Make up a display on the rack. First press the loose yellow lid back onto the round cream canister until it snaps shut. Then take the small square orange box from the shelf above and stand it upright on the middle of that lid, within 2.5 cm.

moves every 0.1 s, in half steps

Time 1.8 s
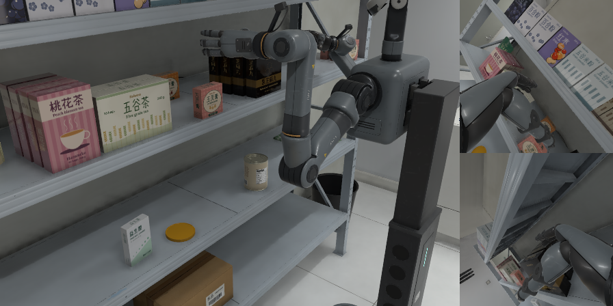C524 R575577695445506416420468550096t517487622i529606624m506607625r482607621e665653694 L497546547475508596597499525096t517513622i529394624m506393625r482393621e545633518

hold
Lt500501499i500498499
Lt500508497i501491496m500495498r500498499
Lt500516492i502484491m500490494r499492495
Lt500520488i502479485m500481487r498485490
Lt500516488i502483487m500481486r498483488
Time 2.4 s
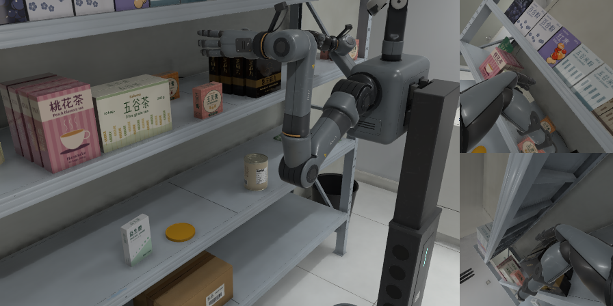C524 R575577695445506416420468550096t517487622i529606624m506607625r482607621e665653694 L497546546475508596597499525096t517528615i531380617m506383619r481385616e545633518

Lt500509492m500487490
Lt500504495i501495494m500493494r499492494
Lr499494495
Lt501500500i500501501m500501501r500498498
L496506499494500498500t500495504i499505505m500505505r501505504
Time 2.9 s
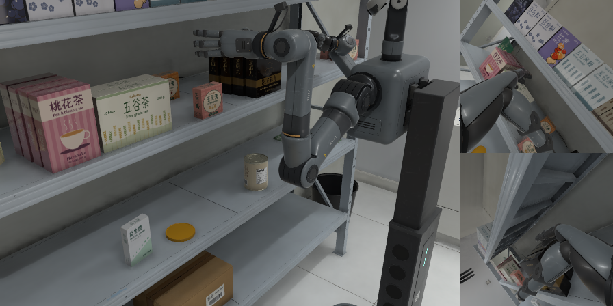C524 R575577695445506416420468550096t517487622i529606624m506607625r482607621e665653694 L497546546475508596597499525096t517536607i532370607m506369608r480370605e545633518

L489514496486498497500r501505504
L483524494479498495500i499507505m500506504r501505504
L477534494473498493500t500496504m500505503r500503503
L473542493466498493500t500497503m500502501
L473548493464496494500t500489506i500507504m500504502
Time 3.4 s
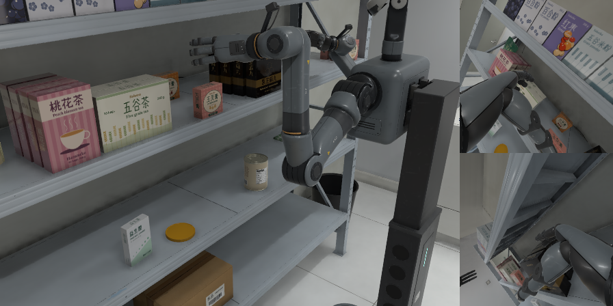C524 R575577695445506416420468550096t517487622i529606624m506607625r482607621e665653694 L492554545474529592596500527096t517529613i531379613m506377614r480377611e547630514

L472556495464496494500t500500501i500500501m500501501
L472562497462498494500t500496502i500502501m500502501
L473568499463498492500t500491505i500506502m500504501
L473574499464498494500t500504498i500499499m500499500
L472584501464498494500m500498500
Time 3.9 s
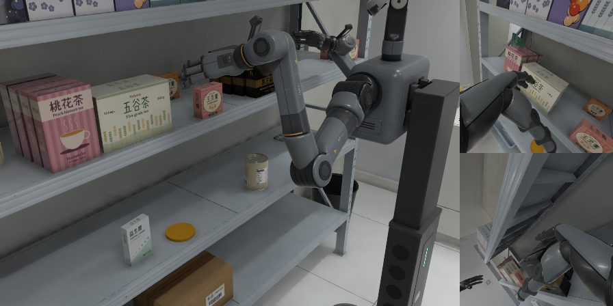C524 R575577696445506416420468550096t517487622i529606624m506607625r482607621e665653694 L484573543475560576596503529096t517521618i530384616m506381615r480378612e553631510

L473592504463498496500t500508497
L477596507463500496500i500498499
L478600509465502497500
L479602512469502498500e546520490
L480602514473502499500
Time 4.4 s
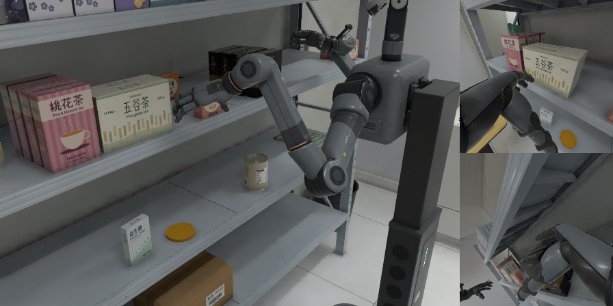C524 R575577696445506416420468550096t517487622i529606624m506607625r482607621e665653694 L477600545478582553596508527096t517524617i531379614m506378615r480378612e564636508

L482602517475502498500
L481602519475504498500
L482602521477504501500
L483604526480506502500
L484602528482506502500
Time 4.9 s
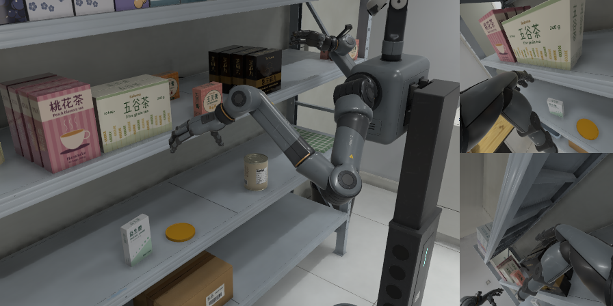C524 R575577695445506416420468550096t517487622i529606624m506607625r482607621e665653694 L472628549481592534597513520096t517525617i531379614m506378615r480378612e573641508

L486602529482506502500e525512502
L485600533484508503500e518510504
L484602535487508502500e511514510
L483600537489508502500
L482598540488508504500
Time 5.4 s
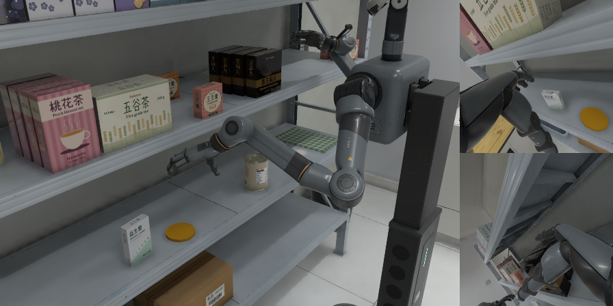C524 R575577695445506416420468550096t517487622i529606624m506607625r482607621e665653694 L467656558481596522598517511096t517526616i531379614m506378615r480378612e577645511

L483596543490510505500
L485596545491510503500
L484594547492512504500
L481594551492512504500
L480592554494512504500
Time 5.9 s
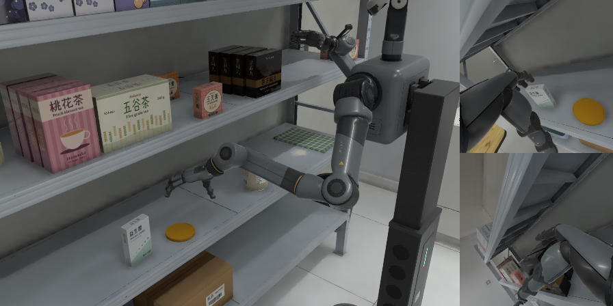C524 R575577695445506416420468550096t517487622i529606624m506607625r482607621e665653694 L462682570480597515598521500096t517526616i531379614m506378615r480378612e575652519

L479588556494512504500e480524540
L478586560494514506500e477522543
L477584562496514507500
L476582564496514505500
L474578565496514505500
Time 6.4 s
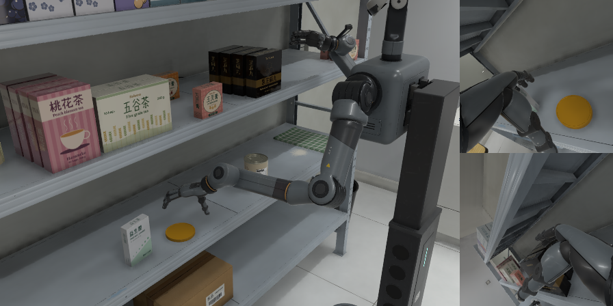C524 R575577695445506416420468550096t517487622i529606624m506607625r482607621e665653694 L456705586477597512596524486096t517526616i531379614m506378615r480378612e568658532

L475570561498514506500
L477560556499512504500
L481548544499510504500
L486534535501508504500
L493520521
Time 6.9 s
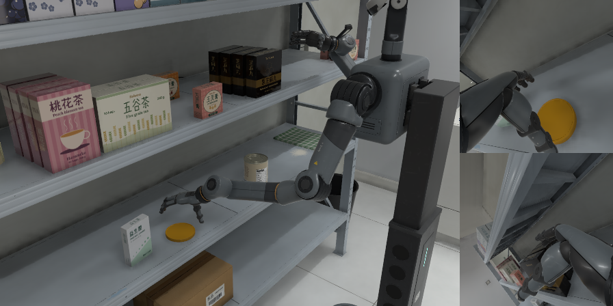C524 R575577696445506416420468550096t517487622i529606624m506607625r482607621e665653694 L450721600475596512593527474096t517526616i531379614m506378615r480378612e561661546

hold
L498500499500500500500
hold
hold
L497506501499500496500
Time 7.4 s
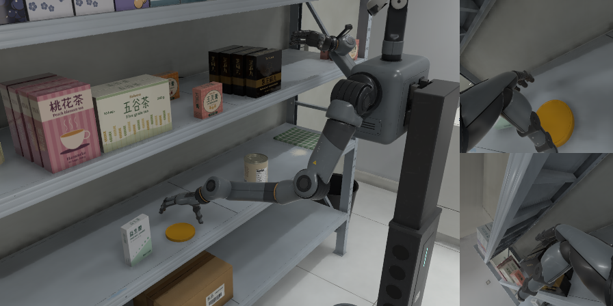C524 R575577695445506416420468550096t517487622i529606624m506607625r482607621e665653694 L449722601475596513592528474096t517527616i531379614m506378615r480378612e560661548

L493516502498500489500
L488528504494502481500
L485542506491504476500
L485548506493504477500
L488552504494502481500
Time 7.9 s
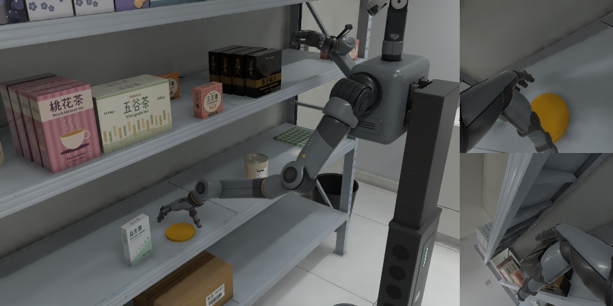C524 R575577695445506417420468550096t517487622i529606624m506607625r482607621e665653694 L447731602492599508595510471096t517527616i531379614m506378615r480378612e549656552

L492546504496500486500
L495534503498500493500
L499520502499500497500
hold
hold
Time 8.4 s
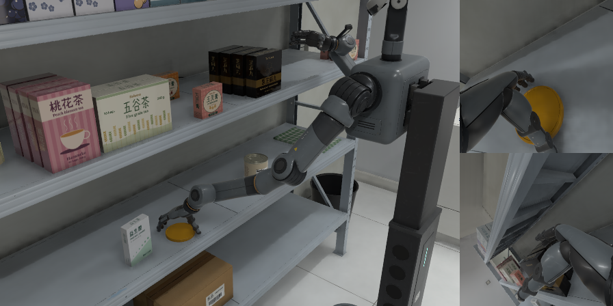C524 R575577696445506416420468550096t517487622i529606624m506607625r482607621e665653694 L446739603499600506596503471096t517527616i531379614m506378615r480378612e544654559

hold
L498502499
L500506500
L500506500
L500506500
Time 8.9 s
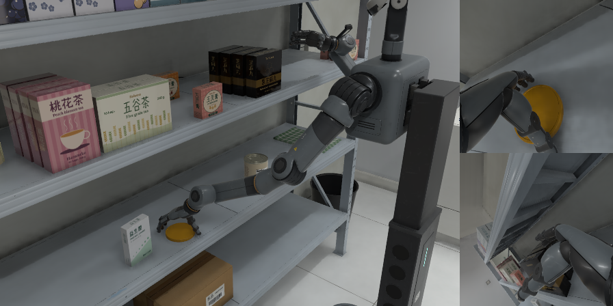C524 R575577696445506416420468550096t517487622i529606624m506607625r482607621e665653694 L446740603499600506596503471096t517527616i531379614m506378615r480378612e544654560

L500508500
L500508500
L500508500
L500498500t500502499
Lt500502499
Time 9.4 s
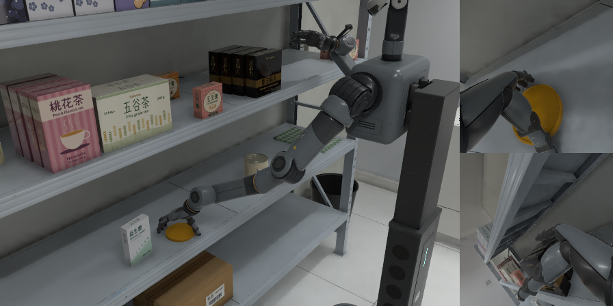C524 R576577696445506416420468550096t517487622i529606624m506607625r482607621e665653694 L446740603499600506596503471096t517527615i531379614m506378615r480378612e543654562

L501500498t500503498
Lt500503498
hold
hold
L502498501t500494503i499504504m500506504r501506504
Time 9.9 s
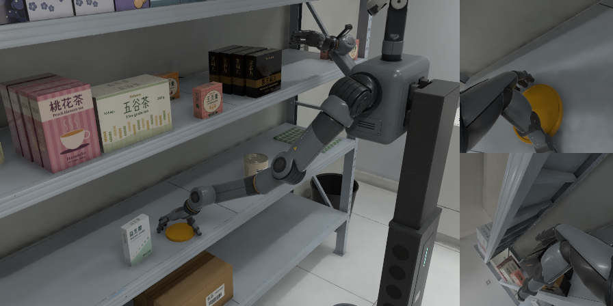C524 R575577696445506416420468550096t517487622i529606624m506607625r482607621e665653694 L446740603499600506596503471096t517530614i531379614m506378615r480378612e544654561

hold
L502498501t500495502i499506504r501506504
Li499509505m500505503r501505503
Li499508504m500505503r501505503
Li499507504m500505503r501505503
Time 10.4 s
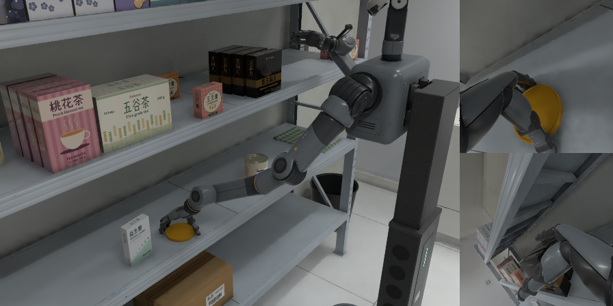C524 R575577695445506416420468550096t517487622i529606624m506607625r482607621e665653694 L446740603498600506596504471096t517523617i530390621m506385621r481387618e544654561

L500502500t500497501i499506503m500506503r500505503
Lt500495502i499506502m500506503r500505503
Li499506502m500507503r500505502
Lt500502499i500499500m500507503r501505501
Lm500508502r500505500
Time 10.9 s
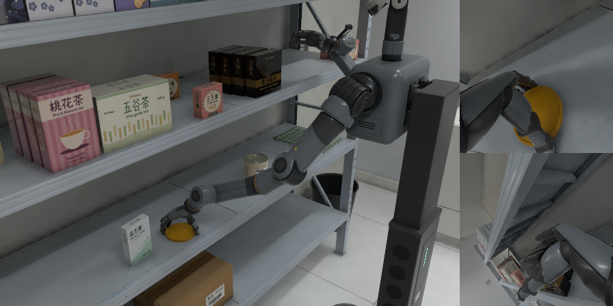C524 R576577696445506416420468550096t517487622i529606624m506607625r482607621e665653694 L446739603497600507596504471096t517522617i529393623m506388623r482395621e544654561

Lm500508502r500505500
Lr500505500
Lr500505500
Lr500499500
Lr500499500
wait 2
Lt499501500i501490494m500493495r499487495
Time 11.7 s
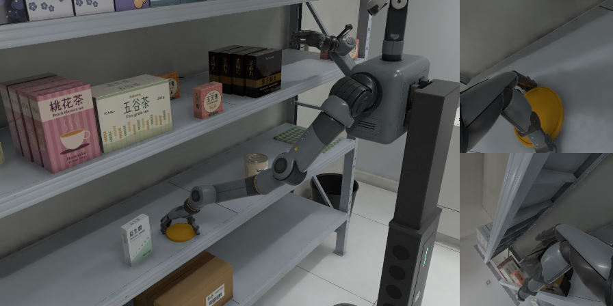C524 R576577696445506416420468550096t517487622i529606624m506607625r482607621e665653694 L446739603497600507595505471096t517524616i529393623m506389623r482398621e544654560

L504504499t499505498i501487493m500486490r498482492
Li501488493m500486489
L503500499i501494495m500492494r499490495
Lm500499499
L504500499m500502502
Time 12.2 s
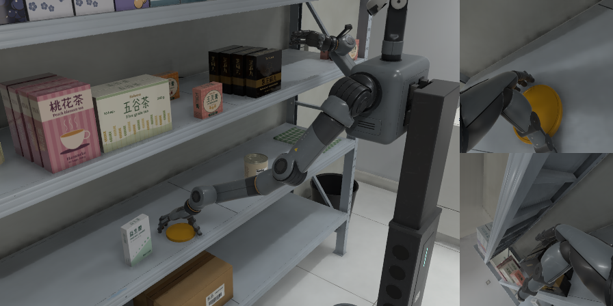C524 R575577696445506416420468550096t517487622i529606624m506607625r482607621e665653694 L447740603498600506596503471096t516529614i531380614m506376613r480378612e545655560

L503500499
hold
hold
hold
Lt500495502i499504503m500505503r501507504
hold
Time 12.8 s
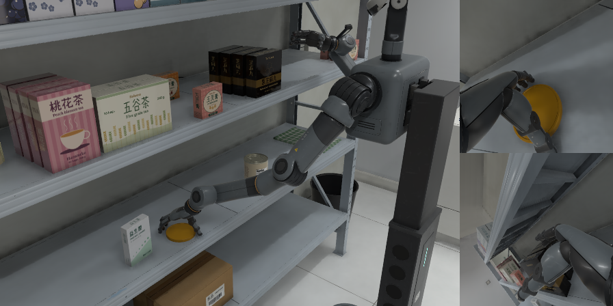C524 R575577696445506416420468550096t517487622i529606624m506607625r482607621e665653694 L447740603499600506596503471096t516527615i531381615m506380616r481381614e545655560

Li499505504m500504504r501506504
Li499505503m500504503r501505503
Lt501500500i499505503m500504503r500505503
Li499506503m500506503r501505503
Lt500497501m500505503r500505503
